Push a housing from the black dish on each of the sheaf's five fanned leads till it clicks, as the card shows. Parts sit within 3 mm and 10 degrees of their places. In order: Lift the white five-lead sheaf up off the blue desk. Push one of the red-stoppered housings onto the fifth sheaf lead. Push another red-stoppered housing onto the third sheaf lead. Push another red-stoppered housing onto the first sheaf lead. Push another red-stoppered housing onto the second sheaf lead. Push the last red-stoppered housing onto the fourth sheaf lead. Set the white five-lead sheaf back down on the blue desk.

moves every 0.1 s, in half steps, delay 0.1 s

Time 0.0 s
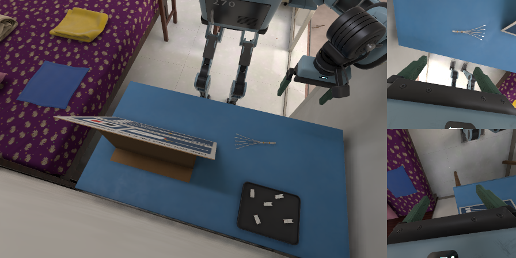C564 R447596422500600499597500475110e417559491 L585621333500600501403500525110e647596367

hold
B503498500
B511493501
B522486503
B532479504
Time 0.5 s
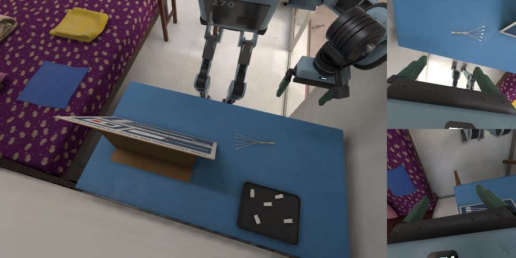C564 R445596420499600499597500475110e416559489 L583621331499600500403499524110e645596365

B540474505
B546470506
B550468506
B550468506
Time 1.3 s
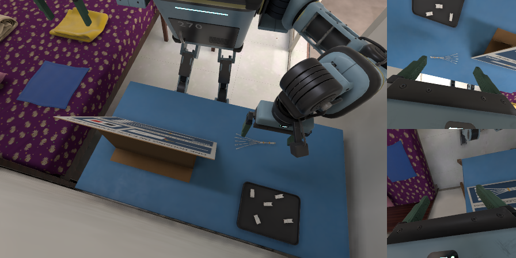C564 R412597383500600500598500478110e382559453 L553622299500600501402500521110e615596337

B521487503
B510494501
hold
hold
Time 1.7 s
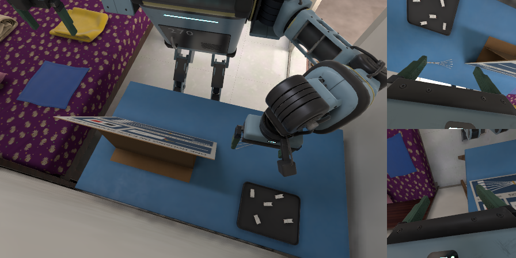C564 R406597375500600500598500479110e373559443 L547622293500600501402500521110e608596329

hold
hold
hold
hold
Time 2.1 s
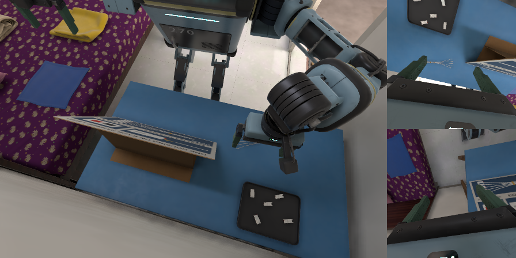C564 R406596376500600499598500479110e374559444 L548621293500600501402500521110e608596330

hold
R522504495499506497500 L511508512500502500500e520492510
R550508488499514494487 L526518526500508500487e542490524
R577510482500536486500 L546530540500526500500e563484539
R593512475500560474483 L557540549500546500472e574486551
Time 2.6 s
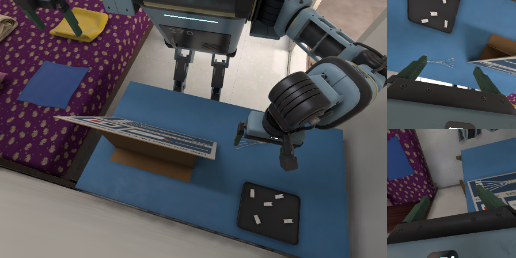C564 R409597375501600499597499476109e375556442 L549623295500600500402500522110e612595332

R592514477502574466500e518470490 L554546550500562500500e567500551
R583510481505582461488e511478497 L546542547502574501485e555512548
R575508481512584458500e506486501 L539542540502580501500e546516543
R570508482518584455490e506492501 L537546535500582500492e540518541
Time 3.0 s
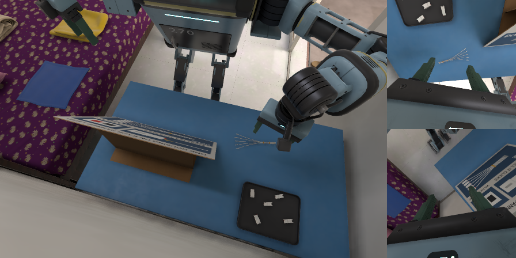C564 R431600369523597494568479430073e380548440 L562632306500600500423500563068e627594342

R567504483524582454500 L535548531500582500500e535518538
R564502483529578452490 L531550529500580500500e534516540
R562504484537576452500 L529558530500574500500e531516541
R560502483539572452492 L526564526498564499500e528514538
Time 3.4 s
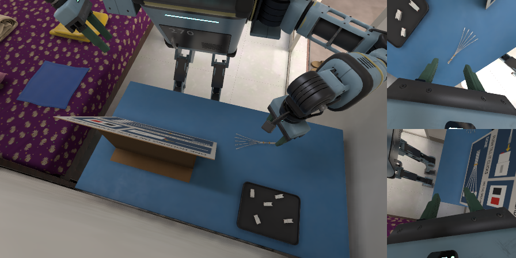C564 R446601366550586488507482402053e381546439 L569643314500600500474500597060e635599351

R560504483545568450500 L521560520500540500500e517510525
R559502485550564449494 L513542513500516500500e511508516
R559500485554560447500 L506520506
R562500484557554446500 L502506501
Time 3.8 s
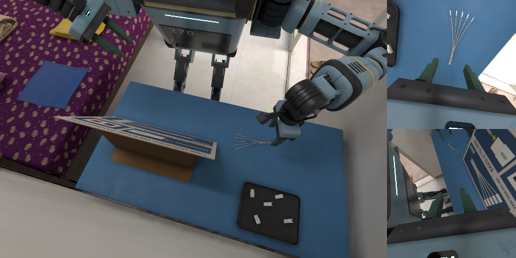C564 R457602362569571483461516409039e382545436 L574655318500600500506500600060e640601357

R564502483561550446500
R565502482564544446500
R563502482561534451500
R560502483556528455497
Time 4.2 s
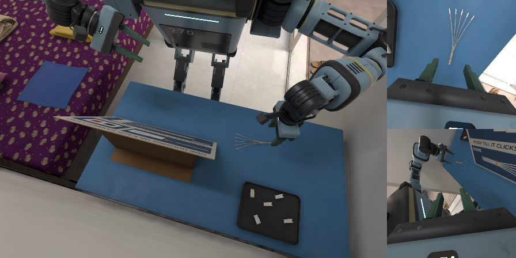C564 R473602358587544478451574454039e378550424 L574656318500600500506500600060e640601358

R559504485548522461500e485554425
R556506485534514472500e494548426
R555506487524508480500e498554428
R553506486523506481500e499566429
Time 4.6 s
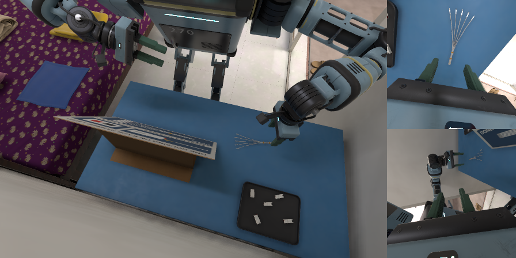C564 R486603354593527476470595491036e376561408 L574656318500600500506500600060e640601358

R552506485518506486500e500576432
R552506488508504491500
R541506490
R520502494
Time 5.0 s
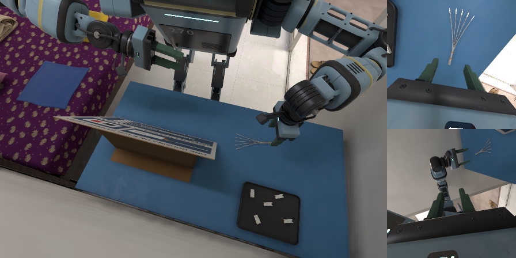C564 R498605351595520476480598505036e376576392 L574656318500600500506500600060e640601358

L500500500
hold
hold
L502514501500500500466
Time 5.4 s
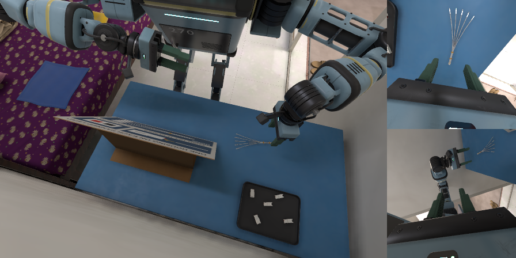C564 R501605351595520475481598505036e377581389 L574656318500600500506500600060e640601358

L503530499500500500460
L503548499500500500464
L502562501
L502558501
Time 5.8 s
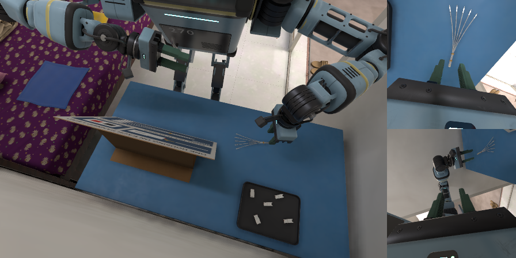C564 R501605351595520475481598504036e377581389 L575661318500600500506500600033e640603358

L500544500
L500530500
L500518500
L500508500
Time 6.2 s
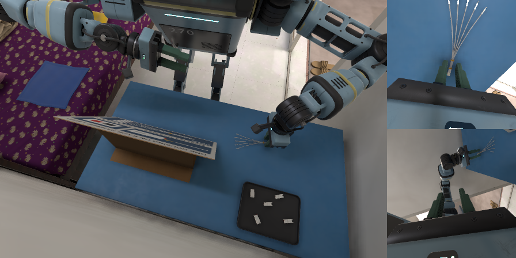C564 R501605351595520475481598504036e377581389 L575673318500600500506500600019e639606358

hold
hold
L500500500500500500481
hold
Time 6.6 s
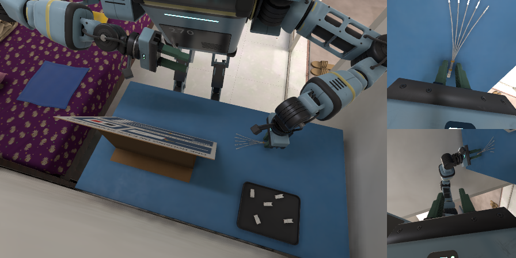C564 R501605351595520475481598504036e377581389 L575674318500600500506500600019e639607358

hold
hold
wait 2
L499480502
L496456502
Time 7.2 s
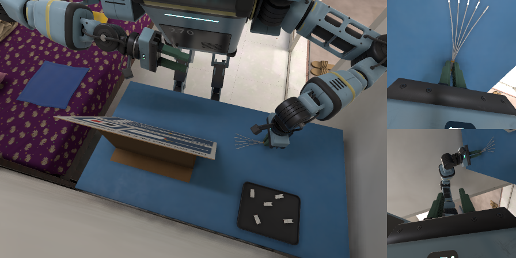C564 R501605351595520475481598504036e377581389 L575674318500600500506500600007e639607358

L489432507500498500500
L483414513502494501500
L475408517502484501500
L468412520502474504500e492474486
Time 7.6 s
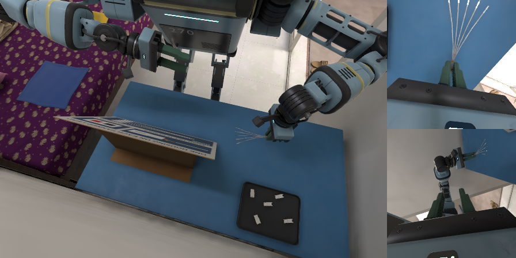C564 R501605351595520475481598504036e377581389 L573660320499600500504500600007e640603358

L464416525501464506500e490472482
L460418527503456507500e485472479
R500500500 L455422531505450508500
R500498500500500500500 L449424532506446509500
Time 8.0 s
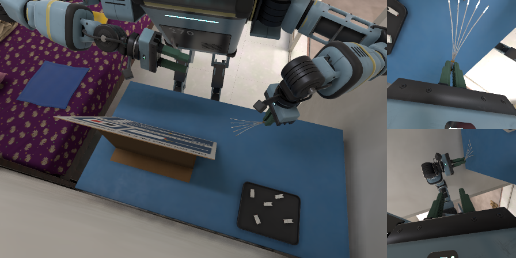C564 R501605351595520475481598505036e377582389 L565641325496600500478499597007e637598354

L447432536507444507500
L445432536507442507500
L442436537509442508500
L438440539509442508500e462460470
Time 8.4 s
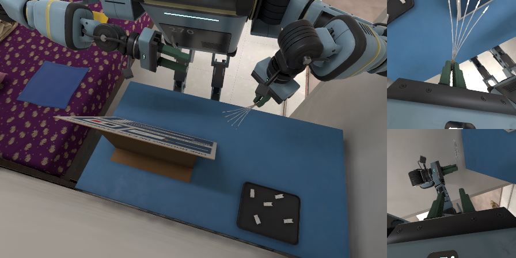C564 R501605351595520475481598505036e377581389 L553625333490600501440493579007e631592347

L436444543509444508500e456452468
L434448546509448508500
L428454547507454507500
L426462548509460505500
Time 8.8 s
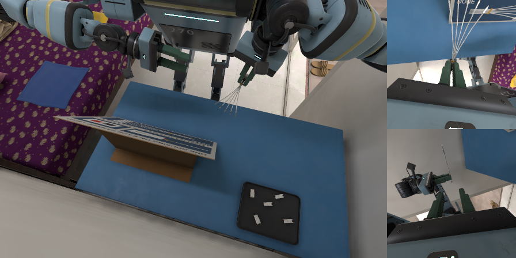C564 R501605351595520476481598505036e377581389 L539612342484599502413485547007e621582339

L425470550507472504500
L427478549505482503500e426452475
L440486540e435460483
L458494530
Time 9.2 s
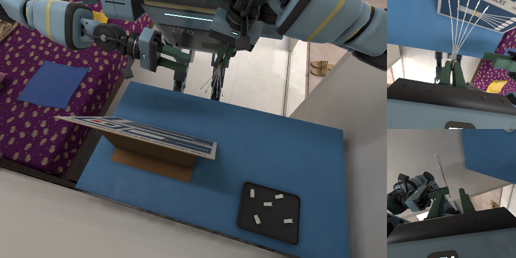C564 R501605351595520476481598505036e377581389 L523605353481598502405481526007e605571332

L479498515
hold
hold
hold
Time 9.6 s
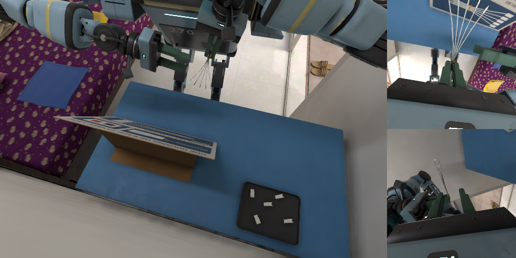C564 R501605351595520476481598505036e377581389 L517604358480598503405480525007e598568331

R506492483
R516486467500500500495
R534486453
R550492446500502500483 L500502500500498500500
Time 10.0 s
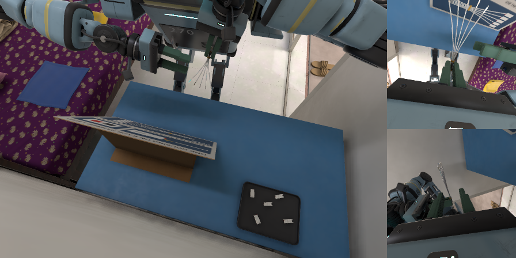C564 R502603347595520476481598505034e379578386 L517604358480598503405480525007e598568331

R558500451
R557506465500500500497e545550439 L500500500
R546508479e535546456
R531508488e525536471
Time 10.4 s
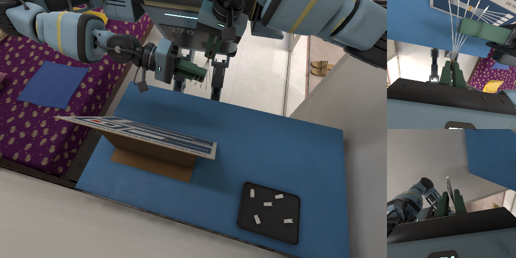C564 R514603337595520475481598505014e389583373 L517604357480598502405480524007e598568331

R515504495e510518487
Re502508497
hold
R498504499500500500486
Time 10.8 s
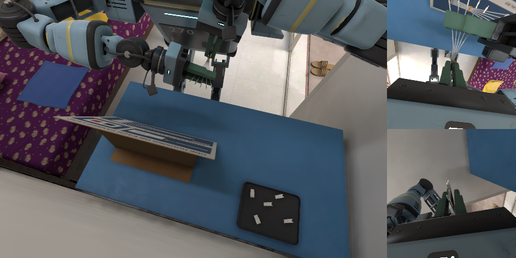C564 R519603335595520475481598505014e392587369 L517604358480598502405480524007e598568331

hold
R500500500
hold
hold
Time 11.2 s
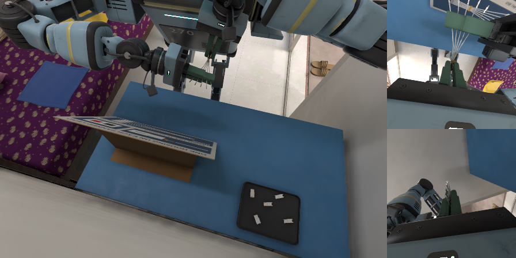C564 R519604335595520475481598504001e392588369 L517604358480598502405480524007e598568331

hold
L500500500500500500511
hold
hold
hold
